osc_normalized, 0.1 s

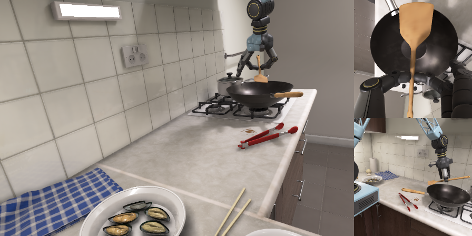R 566 -393 229, 9 -29 -95, 97 26 1, 4, tips 0 -16 157, 30 97 176, 0 11 160, -30 96 176. Camera 310 746 390, 53 -79 -31, -84 -52 -12

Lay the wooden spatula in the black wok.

[-0.019, -0.140, -0.010, -0.006, -0.009, -0.071, 1.00, 0.000, 0.000, 0.000, 0.000, 0.000, 0.000, 0.000, 0.000, 0.000, 0.000, 0.000, 0.000]
